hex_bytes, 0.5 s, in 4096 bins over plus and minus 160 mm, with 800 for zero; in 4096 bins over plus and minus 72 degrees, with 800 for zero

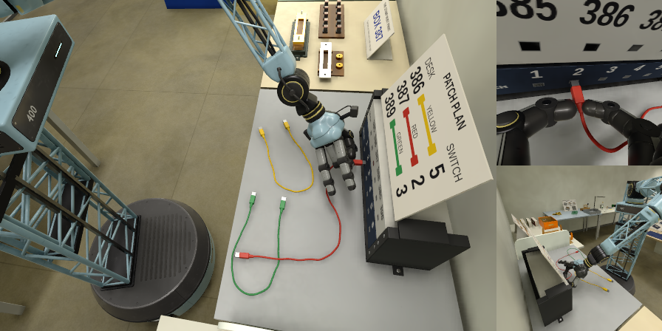R 234 717 465, 59 68 -43, -39 -22 -89, 6, tips 0 -16 156, 30 124 157, 0 14 162, -30 123 158. Camera 1625, -8 83 55, 100 9 0

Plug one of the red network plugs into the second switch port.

82A80884385080380FFFF800800800800800800800800800800800800
